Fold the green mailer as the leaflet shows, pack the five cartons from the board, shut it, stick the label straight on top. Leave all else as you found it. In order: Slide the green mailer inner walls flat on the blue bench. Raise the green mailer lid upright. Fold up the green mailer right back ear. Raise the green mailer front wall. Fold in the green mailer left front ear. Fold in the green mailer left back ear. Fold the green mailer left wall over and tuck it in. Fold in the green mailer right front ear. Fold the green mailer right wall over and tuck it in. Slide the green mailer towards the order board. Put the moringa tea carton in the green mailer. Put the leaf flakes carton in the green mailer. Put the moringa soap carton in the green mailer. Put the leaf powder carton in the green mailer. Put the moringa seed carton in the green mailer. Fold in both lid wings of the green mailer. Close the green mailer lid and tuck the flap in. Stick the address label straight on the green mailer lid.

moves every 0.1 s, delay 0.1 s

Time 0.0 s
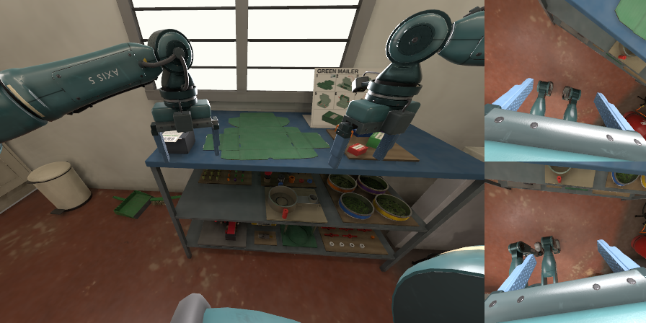C535 R561552326500600500597500525110e614500273 L467556338500600501597500525110e412520290 E486536

hold
B503498495
B510492481
B520485464
B528478449
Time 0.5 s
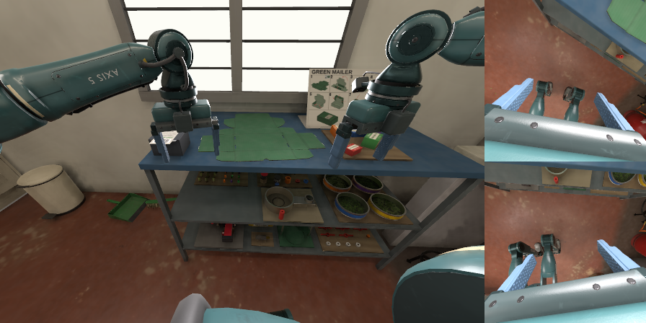C535 R561552326500600500597500525110e613500274 L467556338500600501597499525110e411520287 E486536

B533474440
B534472437
B533473439
B528478448
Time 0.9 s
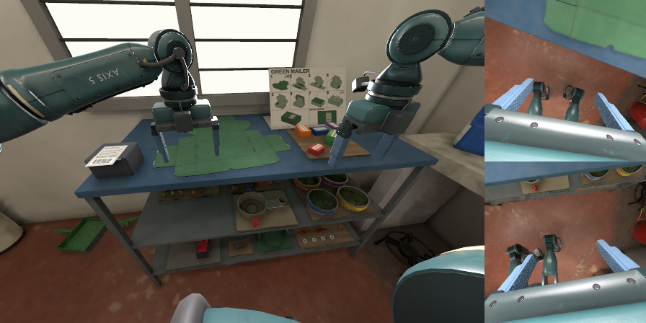C535 R561552326500600500597500525110e612500273 L467556338500600501597500524110e410520285 E486536

B521484461
B512491478
hold
hold
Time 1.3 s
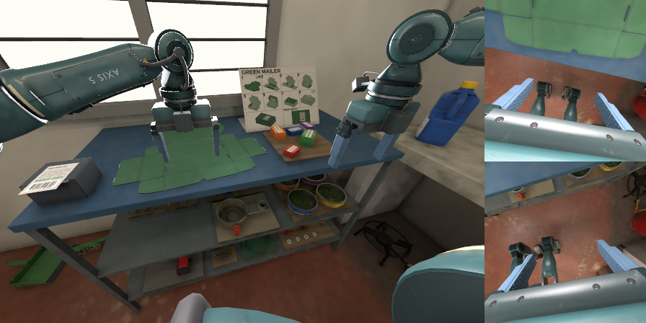C535 R561552326499600500597501525110e614500273 L467556338500600501597500525110e412519289 E486536

hold
hold
hold
hold
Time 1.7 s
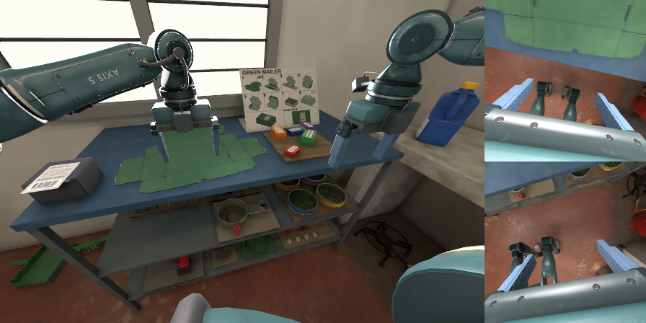C535 R561552326500600500597500525110e614500273 L467556338500600501597500524110e412520289 E486536

hold
R500496500e500496500 L500496500e500496500
R500488500e500488500 L500488500e500488500
R500480500e500481500 L500480500e500480500
R500475500e499477500 L500475500e501477500
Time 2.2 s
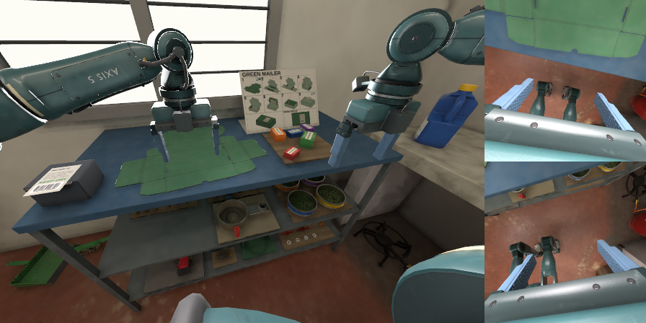C535 R561552326500600500597500525110e614501273 L467556338500600501597500525110e412521289 E486536

R500475500e499477499 L500475500e501477500
R500477500e500479500 L500477500e501478500
R500484500e501481501 L500483500e499481500
R500492500e501488501 L500492500e499489500
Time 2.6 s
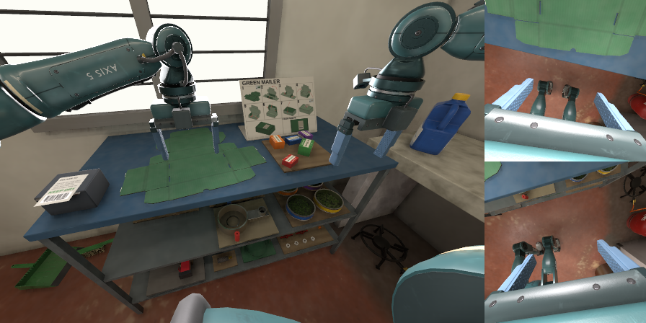C535 R561551326500600500597500525110e614501273 L467554338500600501597500524110e412520289 E486536

R500499500
hold
hold
hold
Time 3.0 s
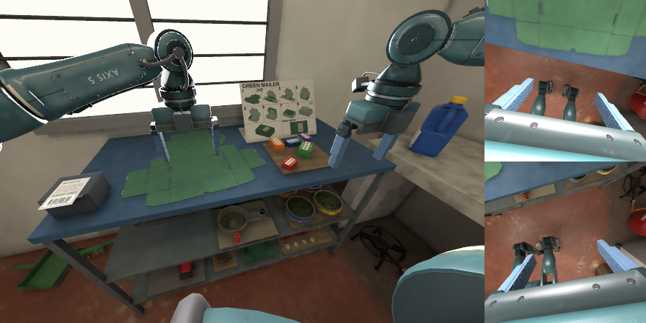C535 R561552326500600500597500525110e614500273 L467556338500600501597500525110e412519289 E486536

hold
E513504
E535510
E554516
E556517
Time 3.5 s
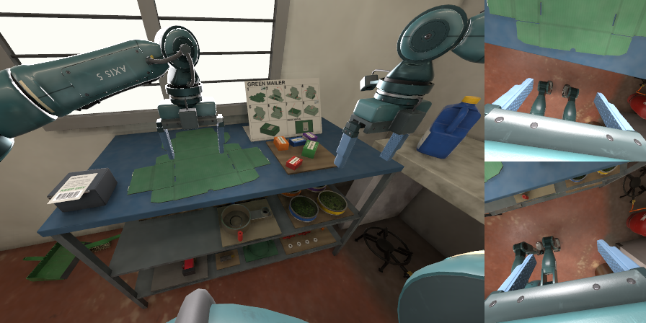C536 R565552323500600500598500520110e616500267 L473555339500600501598500520110e415519294 E489537

E539512
hold
hold
hold
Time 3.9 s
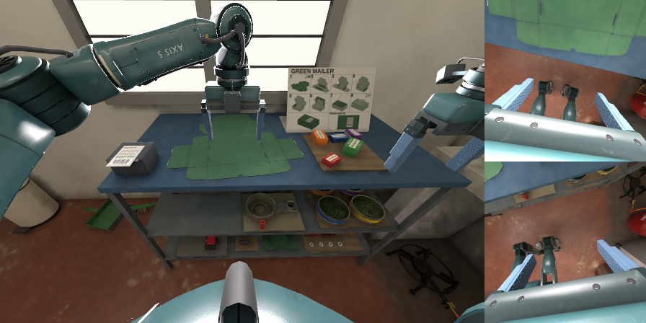C539 R582550309500600500600500501110e621499244 L494554343500600501600500500110e429518309 E500540

hold
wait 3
L501500500500499499500
L504501499499497498500
L507502498498495495500e498500500
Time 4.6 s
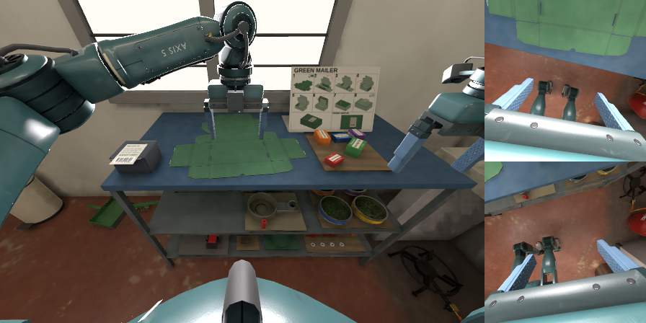C539 R583550308500600500600500500110e621499244 L495554343501600501600499500110e429518310 E500540

L510503497498492493500e495500499
L512503496497489491500e493501499
L516503495495487488500e494501500
L520502494492484486500e493501499
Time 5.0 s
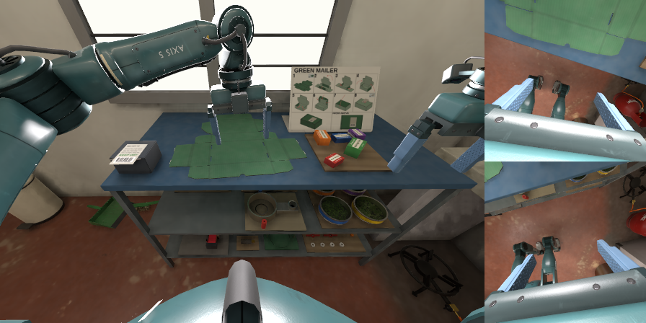C539 R583551308500600500600500500110e621499244 L499555341511599498599489512110e428518310 E500540

L522500493490481485500e492502499
L524497493488478483500e490503499
L525494494485474482500e488503498
L525491495481472481500e488504498
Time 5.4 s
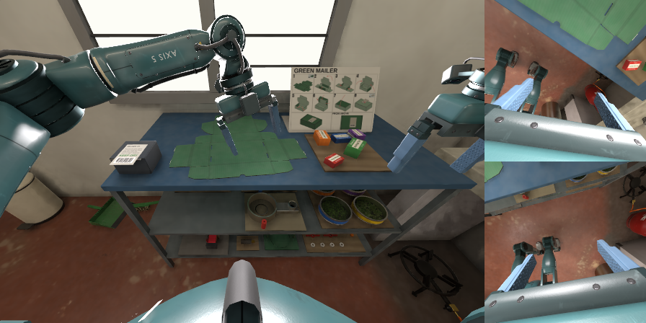C539 R583551308500600500600500500110e621499244 L509556338535593490586472542110e424519309 E500540

L527487496478470480500e487503497
L525482500474467479500e486504497
L523478504469466479500e486505497
L519475510465465478500e484505496
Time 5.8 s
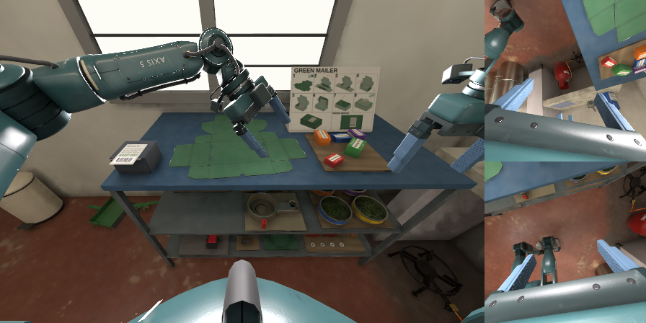C539 R583551308500600500600500500110e621499244 L520550337566574486548473584110e419520308 E500540

L514474516462464478500e483504495
L508473523458464477500e484505495
L501473530454464476500e484506495
L493476537453465476500e483507494
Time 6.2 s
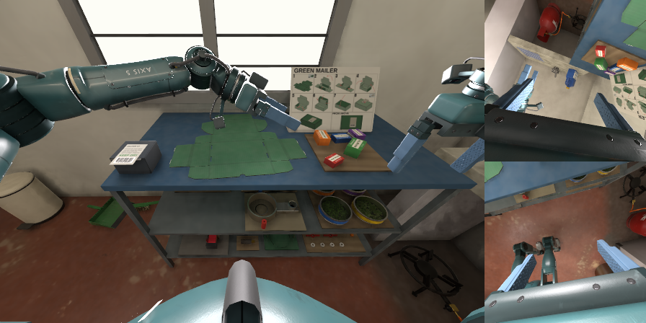C539 R583551308500600500600500500110e621499244 L527539344592540496494523597110e413522306 E500540

L485482541452465475500e484506494
L477489545451466473500e484505493
L468496548451466472500e486505494
L460505548452467471500
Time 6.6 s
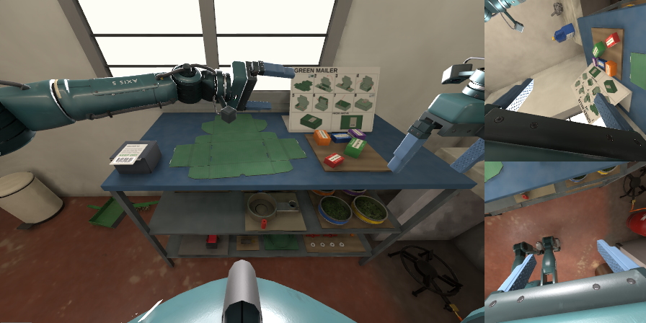C539 R583551308500600500600500500110e621499244 L521530361595511529477587544110e406524304 E500540

L454513545454467470500
L448522542455466470500
L444528535459466470500e486505492
L443535527463467471500e488505493
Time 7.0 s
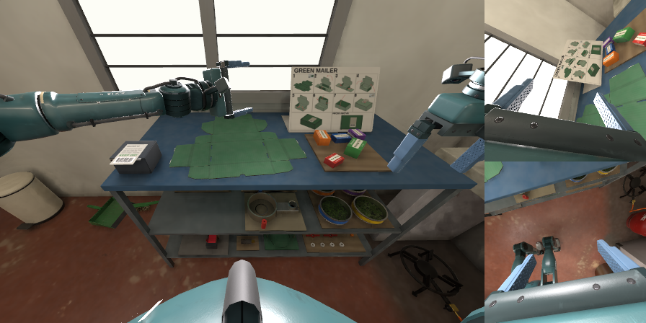C539 R583551308500600500600500500110e621499243 L501536381573507568517594471110e400526300 E500540

L442539520466467472500e489504493
L444540512470467475500e490503493
L446540504473468477500e490504493
L449540498476470479500e492501494
